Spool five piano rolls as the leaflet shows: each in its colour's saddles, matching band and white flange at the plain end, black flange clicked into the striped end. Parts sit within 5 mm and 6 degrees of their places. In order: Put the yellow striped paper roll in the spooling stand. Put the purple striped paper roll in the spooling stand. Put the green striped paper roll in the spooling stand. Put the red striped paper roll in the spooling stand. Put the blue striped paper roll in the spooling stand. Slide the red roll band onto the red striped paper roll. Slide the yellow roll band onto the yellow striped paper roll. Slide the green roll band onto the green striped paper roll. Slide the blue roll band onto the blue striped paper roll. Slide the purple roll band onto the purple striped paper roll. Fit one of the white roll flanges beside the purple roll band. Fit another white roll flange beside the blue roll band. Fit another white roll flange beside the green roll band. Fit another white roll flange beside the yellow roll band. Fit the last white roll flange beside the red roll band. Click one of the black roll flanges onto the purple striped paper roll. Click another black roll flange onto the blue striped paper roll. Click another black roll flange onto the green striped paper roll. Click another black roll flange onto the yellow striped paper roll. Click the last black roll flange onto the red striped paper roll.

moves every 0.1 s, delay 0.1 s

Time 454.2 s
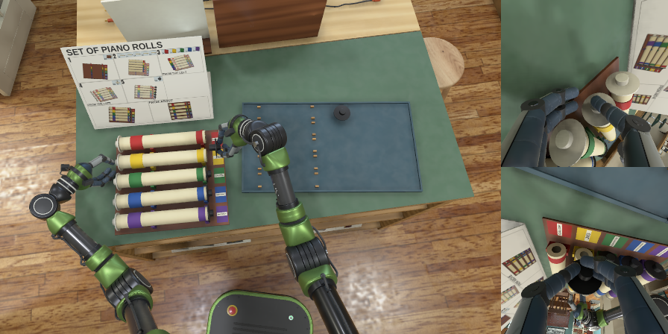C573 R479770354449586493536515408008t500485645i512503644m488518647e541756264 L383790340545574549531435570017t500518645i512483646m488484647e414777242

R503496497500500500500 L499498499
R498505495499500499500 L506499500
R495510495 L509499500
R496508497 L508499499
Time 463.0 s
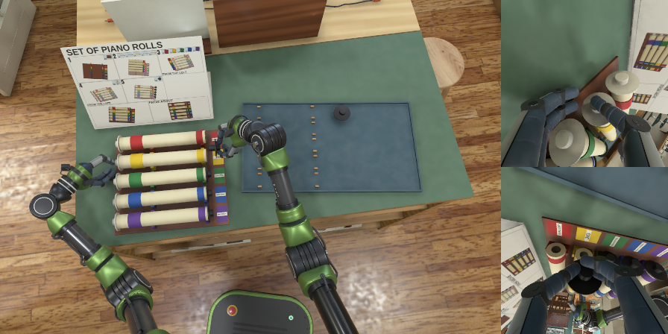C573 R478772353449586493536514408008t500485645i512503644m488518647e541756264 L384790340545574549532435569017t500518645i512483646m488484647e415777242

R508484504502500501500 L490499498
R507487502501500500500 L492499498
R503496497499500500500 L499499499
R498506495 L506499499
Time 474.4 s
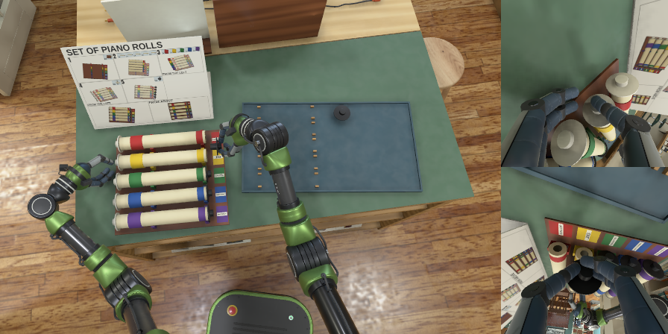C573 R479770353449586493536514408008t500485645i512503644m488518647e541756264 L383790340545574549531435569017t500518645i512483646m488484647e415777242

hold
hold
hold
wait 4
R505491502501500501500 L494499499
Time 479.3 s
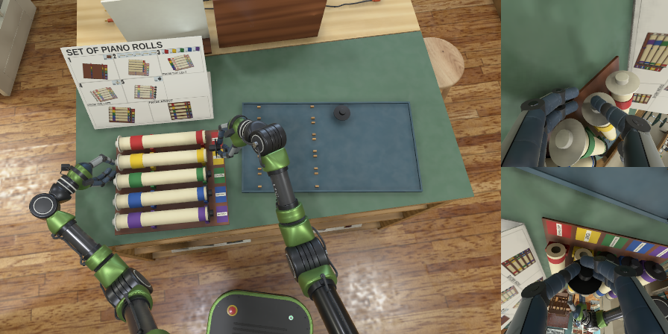C573 R478772353449586493536514408008t500485645i512503644m488518647e541756264 L384790340546574549532435569017t500518645i512483646m488484647e415777242

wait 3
R505491502501500501500 L495498499
R508485504 L490498498
R507487502 L492498498
R503496497499500500500 L500499499
R498506495 L506499499
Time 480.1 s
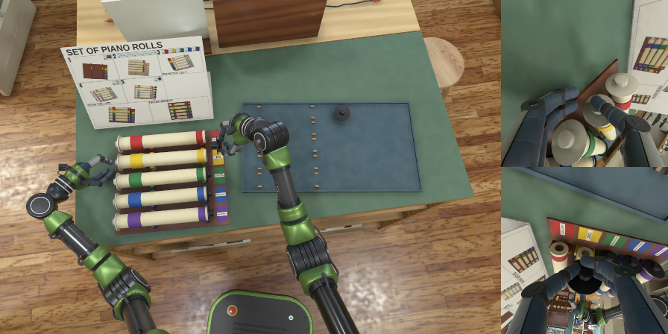C573 R480769354449586494536515408008t500485645i512503644m488518647e541755265 L382790340546574549532435569017t500518645i512483646m488484647e413776243

R495510495 L509499500
R495509497 L508499499
hold
hold
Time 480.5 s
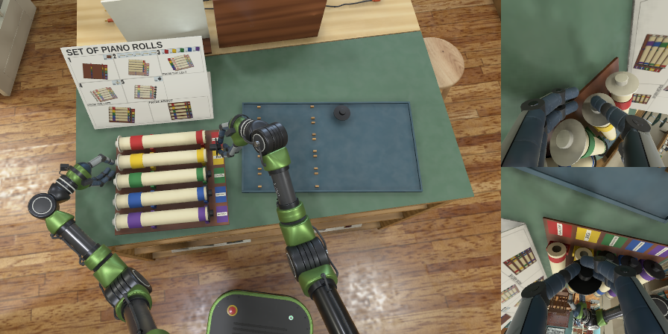C573 R479771353449586493536514408008t500485645i512503644m488518647e541756264 L384790340546574549532435569017t500518645i512483646m488484647e415777242

hold
hold
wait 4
R505491501501500500500 L495498499
R509484503502500501500 L490498498
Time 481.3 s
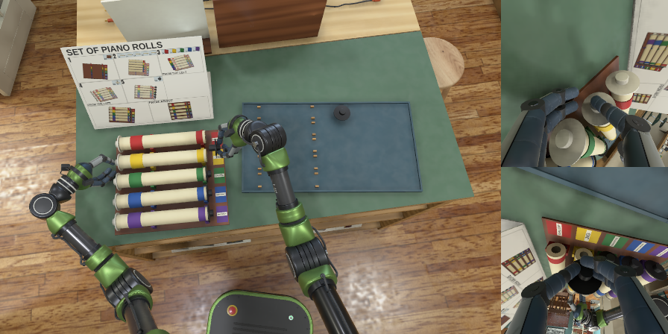C573 R478772353449586493536514408008t500485645i512503644m488518647e541756264 L384790340546574549532435569017t500518645i512483646m488484647e415777242

R508487502501500500500 L492498499
R503496497 L499499499500499500500
R497506495499500499500 L506499500
R494510495 L509499500
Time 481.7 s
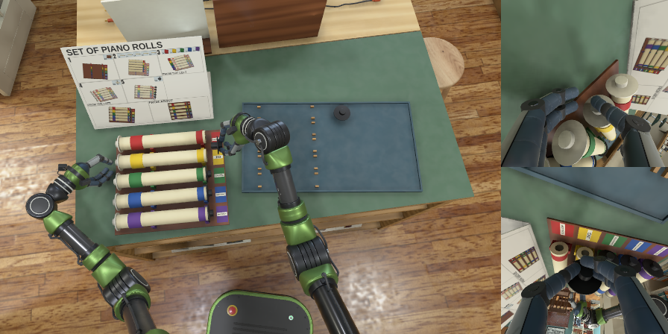C573 R480769354449586494536515408008t500485645i512503644m488518647e541755265 L382790340546574549531435569017t500518645i512483646m488484647e413776243

R495509497 L508499499
hold
hold
hold
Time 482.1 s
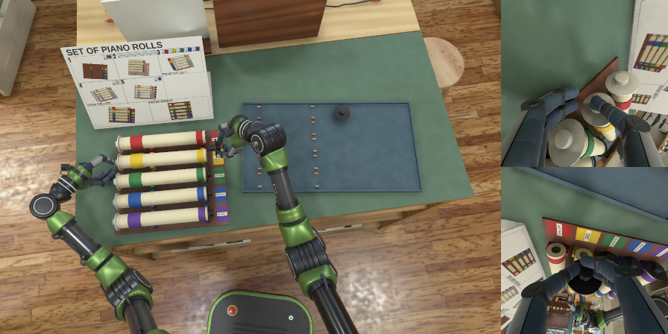C573 R478772353449586493536514408008t500485645i512503644m488518647e541756264 L384790340545574549531435570017t500518645i512483646m488484647e415777242

hold
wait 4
R505490502501500501500 L495499499
R508484504 L490499498
R508487502 L492498498
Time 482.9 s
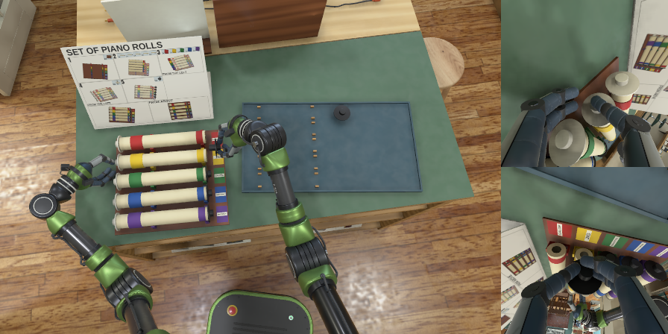C573 R479770354449586494536515408008t500485645i512503644m488518647e541755264 L383790340546574549531435570017t500518645i512483646m488484647e414777242

R503496497499500500500 L499498498
R498506494 L506499499
R495510495 L509499500
R496509497 L508499500
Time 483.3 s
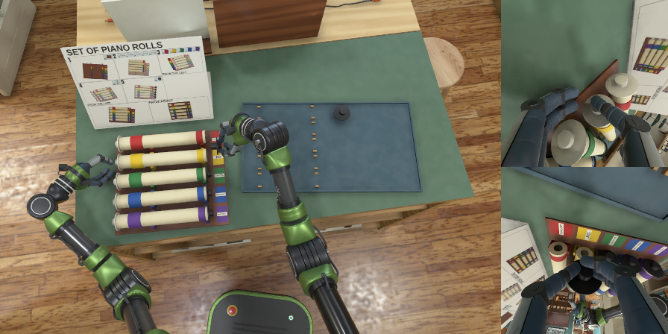C573 R479769353449586493536514408008t500485645i512503644m488518647e541755265 L383790340546574549531435570017t500518645i512483646m488484647e414776242

R498505498
hold
hold
hold
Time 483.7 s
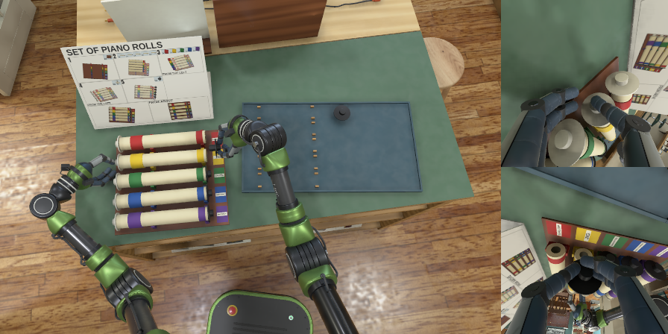C573 R478772353449586493536514408008t500485645i512503644m488518647e541756264 L384790340546574549531435570017t500518645i512483646m488484647e415777242

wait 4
R505491502501500500500 L495499498
R508484504502500501500 L490499497
R507487502501500501500 L492498498
R503496497499500500500 L499498498
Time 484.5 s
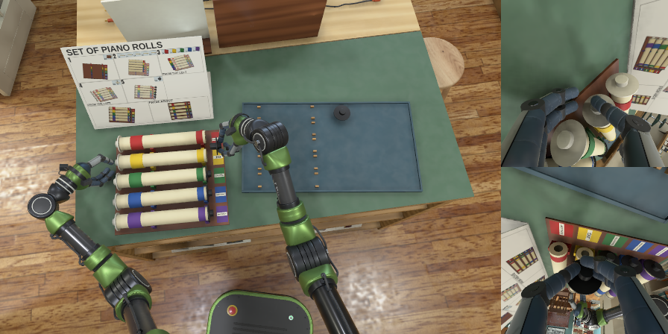C573 R480768354449586494536515408008t500485645i512503644m488518647e541755265 L382790340546574549531435569017t500518645i512483646m488484647e414776242

R498506495 L506499499
R495510495 L509499500
R495509497 L508499500
hold
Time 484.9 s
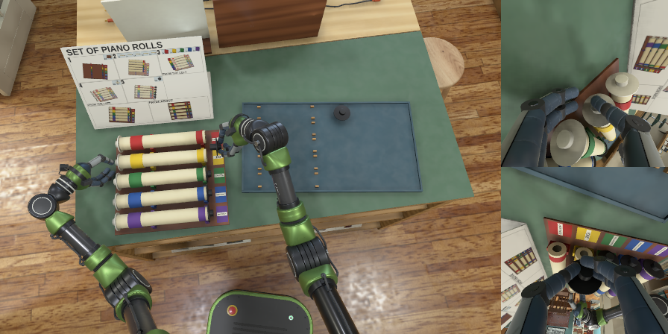C573 R479770353449586493536514408008t500485645i512503644m488518647e541756264 L384790340546574549531435570017t500518645i512483646m488484647e414777242

hold
hold
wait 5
R505491501501500500500 L495499498
R509485503502500501500 L490499498
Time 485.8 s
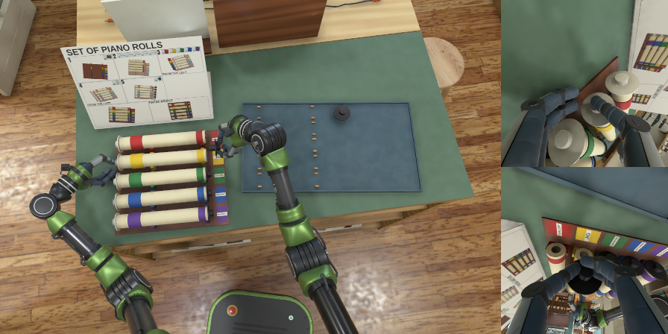C573 R478772353449586493536514408008t500485645i512503644m488518647e541756264 L384790340546574549531435570017t500518645i512483646m488484647e415777242

R508487502501500500500 L492498498
R503496497 L499498498
R497505495 L506499499
R494511495499500500500 L509499499
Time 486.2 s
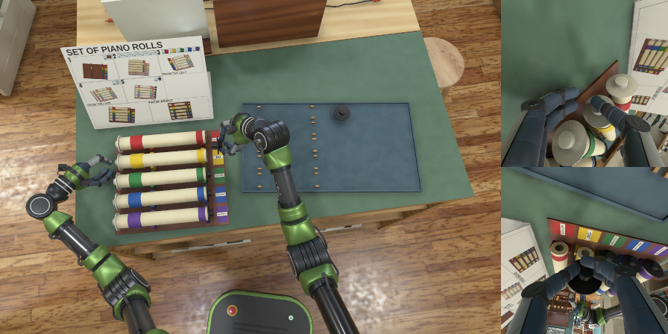C573 R480768354449586494536515408008t500485645i512503644m488518647e541755265 L382790340546574549531435569017t500518645i512483646m488484647e414776242

R495509497 L508499500
hold
hold
hold
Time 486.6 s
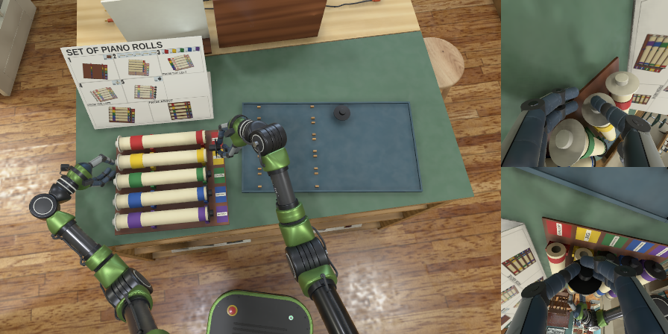C573 R478771353449586493536514408008t500485645i512503644m488518647e541756264 L384790340546574549531435570017t500518645i512483646m488484647e415777242

hold
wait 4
R505491502501500500500 L495499498
R509485504502500501500 L490499498
R508487502501500500500 L492498498
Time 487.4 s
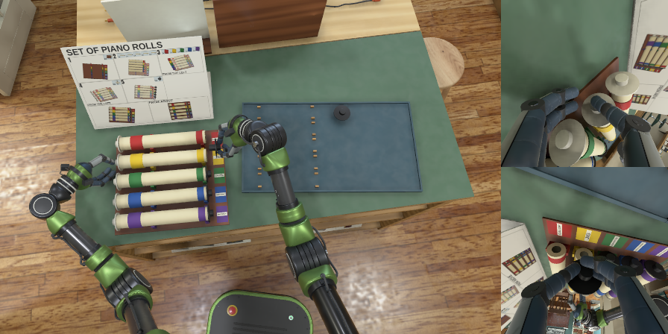C573 R479771353449586493536514408008t500485645i512503644m488518647e541756264 L383790340546574549531435570017t500518645i512483646m488484647e415777242

R503496497 L499498498
R497505495 L506499499
R494510495499500500500 L509499499
R496509497 L508499500
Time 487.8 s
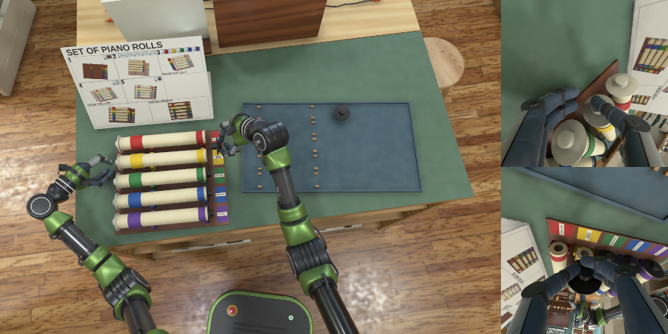C573 R479769353449586494536515408008t500485645i512503644m488518647e541756264 L383790340546574549531435570017t500518645i512483646m488484647e414776242

hold
R500502498
hold
hold
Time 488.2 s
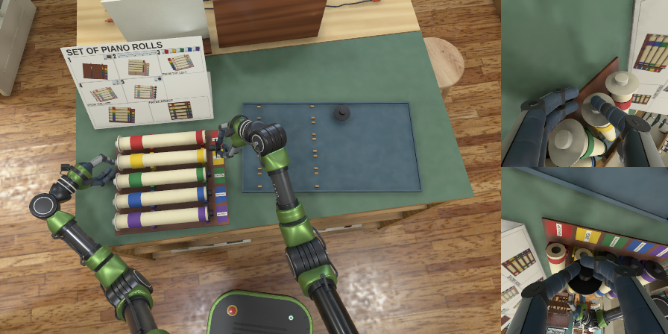C573 R478772353449586493536514408008t500485645i512503644m488518647e541756264 L384790340545574549531435570017t500518645i512483646m488484647e415777242

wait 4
R505491502501500500500 L495499498
R508484504502500501500 L490499497
R507486502501500500500 L493498498
R503496497 L500498498
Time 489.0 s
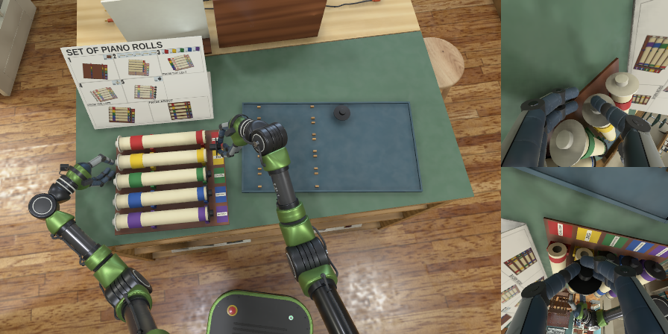C573 R480769354449586494536515408008t500485645i512503644m488518647e541755265 L382790340545574549531435569017t500518645i512483646m488484647e414776242

R498505495499499499500 L506499499
R495511495 L509499500
R495509497
L505499499
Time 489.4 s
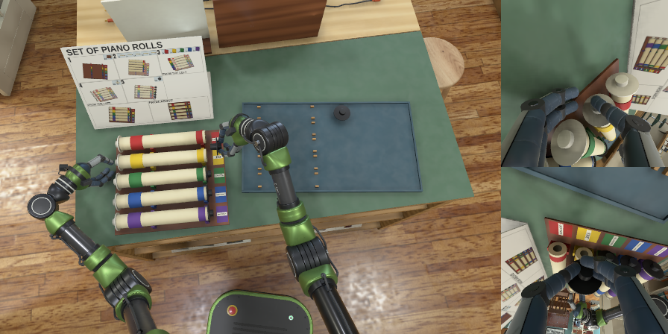C573 R479771353449586493537514408008t500485645i512503644m488518647e541756264 L384790340546574549531435570017t500518645i512483646m488484647e415777242

hold
hold
hold
hold
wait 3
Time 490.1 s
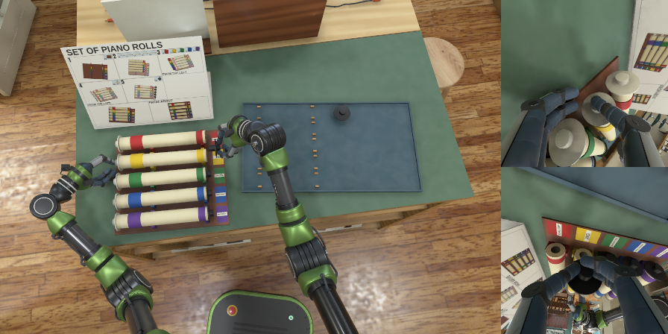C573 R478772353450586493537514408008t500485645i512503644m488518647e541756264 L384790340546574549531435570017t500518645i512483646m488484647e415777242

R505491502501500501500 L494498499
R508484504 L490498498
R508487502 L492498498
R503496497499500500500 L500499498
R498506495 L506499499
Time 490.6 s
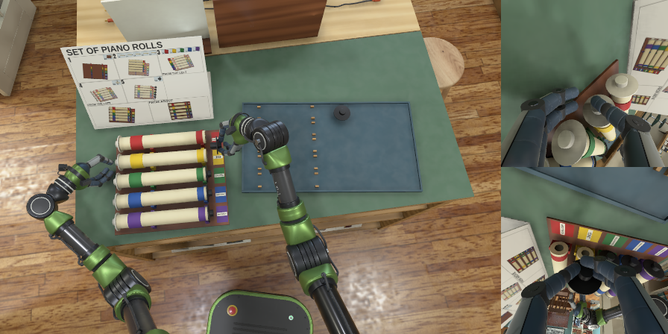C573 R480768354449586494537515408008t500485645i512503644m488518647e541755265 L382790340546574549531435569017t500518645i512483646m488484647e414776242

R495510495 L509499500500500501500
R496509497 L508499500
hold
hold
